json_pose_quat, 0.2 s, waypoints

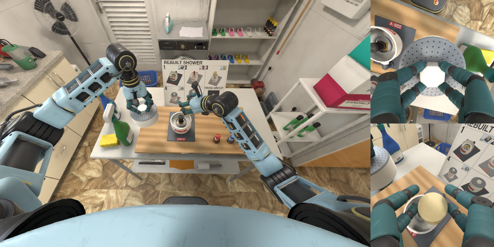R 538 4 260, 57 57 -59, 71 -71 0, 40, tips 19 -28 131, 19 28 131, -19 32 132, -19 -30 132. L 495 198 273, 0 0 -100, -31 95 0, 21, tips 19 18 130, 19 -19 130, -19 -17 130, -19 17 130. Base. Head 1 56. Camera 126 3 702, 56 1 -83, 2 -100 0
{"right": {"position": [0.538, 0.004, 0.260], "rotation": [0.171, -0.824, -0.341, -0.418], "gripper": 0.040, "thumb": [0.019, -0.028, 0.131], "index": [0.019, 0.028, 0.131], "middle": [-0.019, 0.032, 0.132], "ring": [-0.019, -0.030, 0.132]}, "left": {"position": [0.495, 0.198, 0.273], "rotation": [0.001, 0.157, -0.988, 0.000], "gripper": 0.021, "thumb": [0.019, 0.018, 0.130], "index": [0.019, -0.019, 0.130], "middle": [-0.019, -0.017, 0.130], "ring": [-0.019, 0.017, 0.130]}, "base": [0.000, 0.000, 0.000], "head": [0.016, 0.977]}

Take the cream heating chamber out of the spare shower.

{"right": {"position": [0.559, -0.049, 0.228], "rotation": [0.158, -0.834, -0.316, -0.423], "middle": [-0.019, 0.022, 0.130], "ring": [-0.019, -0.021, 0.130]}, "left": {"position": [0.495, 0.197, 0.274], "gripper": 0.006, "thumb": [0.018, -0.004, 0.119], "index": [0.022, 0.019, 0.106], "middle": [-0.016, 0.017, 0.109], "ring": [-0.016, -0.018, 0.109]}}
